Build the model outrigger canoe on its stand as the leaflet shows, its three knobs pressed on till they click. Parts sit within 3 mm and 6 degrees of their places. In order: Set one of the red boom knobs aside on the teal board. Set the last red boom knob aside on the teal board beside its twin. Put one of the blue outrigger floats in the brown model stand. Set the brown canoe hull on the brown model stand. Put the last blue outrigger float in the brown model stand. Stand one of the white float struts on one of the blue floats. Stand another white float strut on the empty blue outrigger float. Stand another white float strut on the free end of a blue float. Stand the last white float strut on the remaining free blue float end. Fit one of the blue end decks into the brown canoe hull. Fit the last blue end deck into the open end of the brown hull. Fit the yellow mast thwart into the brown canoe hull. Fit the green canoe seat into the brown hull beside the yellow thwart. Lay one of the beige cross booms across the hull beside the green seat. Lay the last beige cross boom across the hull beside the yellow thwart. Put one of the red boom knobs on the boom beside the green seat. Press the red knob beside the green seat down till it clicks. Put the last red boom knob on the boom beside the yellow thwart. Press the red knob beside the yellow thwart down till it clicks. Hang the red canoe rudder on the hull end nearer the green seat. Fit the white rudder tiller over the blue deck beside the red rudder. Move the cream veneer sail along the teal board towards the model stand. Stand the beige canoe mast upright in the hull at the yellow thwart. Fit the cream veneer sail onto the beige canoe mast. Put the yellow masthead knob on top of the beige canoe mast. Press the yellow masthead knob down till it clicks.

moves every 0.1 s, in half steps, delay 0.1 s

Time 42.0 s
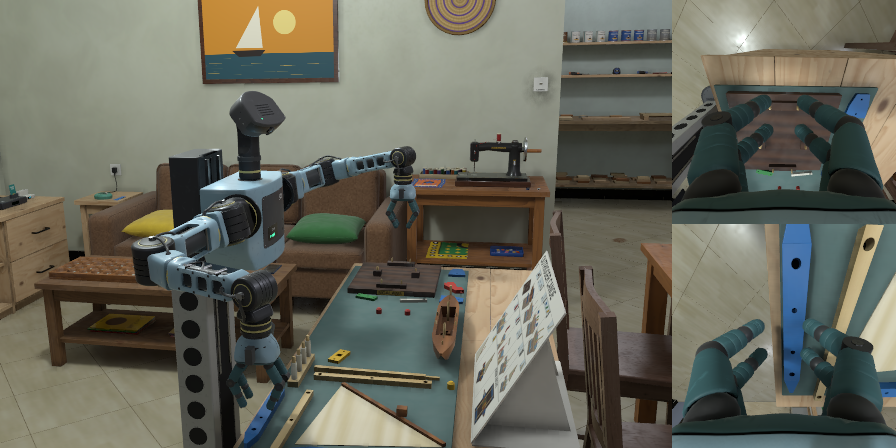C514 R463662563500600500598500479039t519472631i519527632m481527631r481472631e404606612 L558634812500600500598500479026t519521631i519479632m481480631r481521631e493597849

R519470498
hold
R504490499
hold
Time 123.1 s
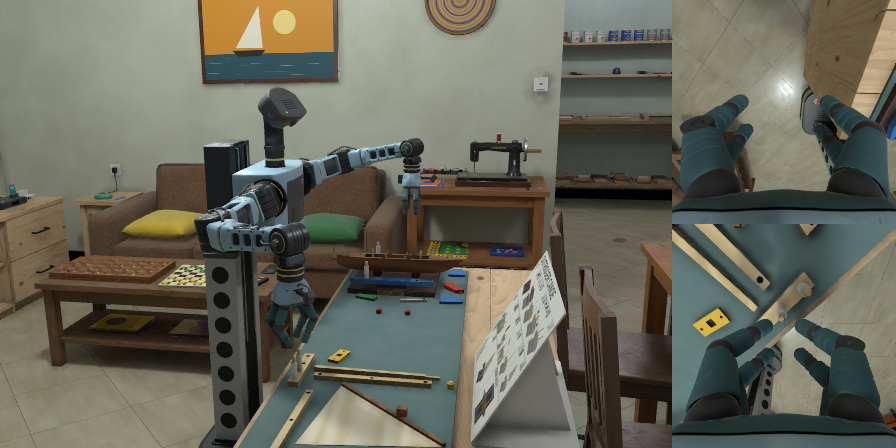C514 R477650610500600500416500446022t519481631i519519631m481519631r481481631e427603667 L571634867500600500480500402074t519545631i519455631m481455631r481545631e508596907

hold
hold
R498498504
R499498506
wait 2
R498498501
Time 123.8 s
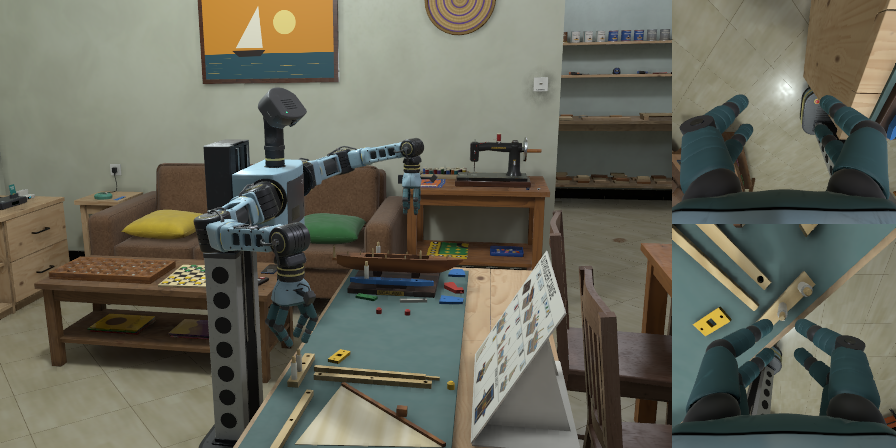C514 R477650610500600500416500446022t519481631i519519631m481519631r481481631e427604668 L571634867500600500480500402074t519545631i519455631m481455631r481545631e508596907

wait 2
R498524501e501510502
R501548502
R501562502
R498560501
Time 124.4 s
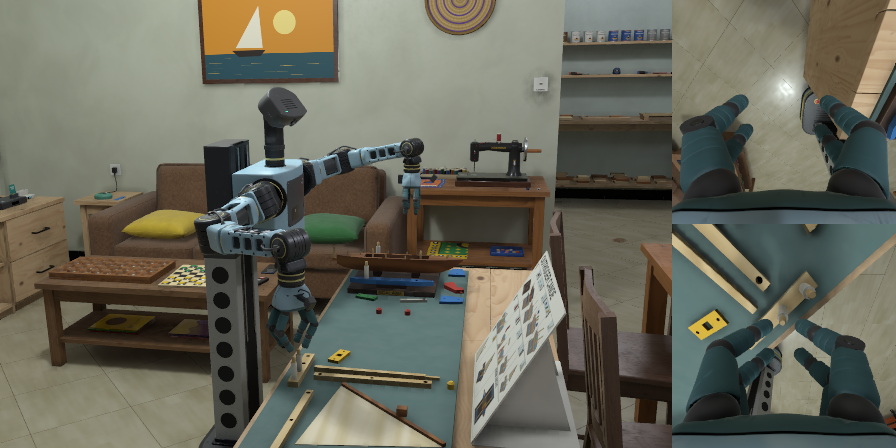C514 R477655610500600500416500446022t519481631i519519631m481519631r481481631e427604668 L571634868500600500480500402074t519545631i519455631m481455631r481545631e508596907

R498546501
R497532503
R498518501
hold
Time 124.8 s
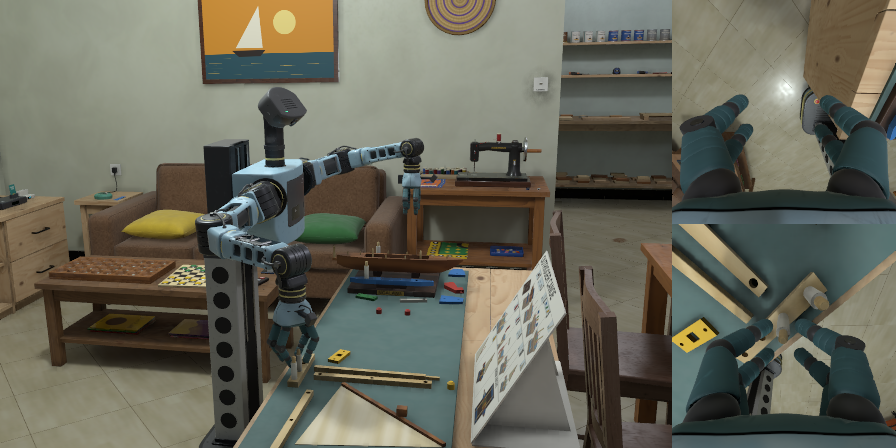C514 R477662610500600500416500446022t519481631i519519631m481519631r481481631e427605668 L571634867500600500480500402074t519545631i519455631m481455631r481545631e508596907

hold
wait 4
Rt500506500i500495500m500496500r500505500
hold
Rt500506500i500495500m500496500
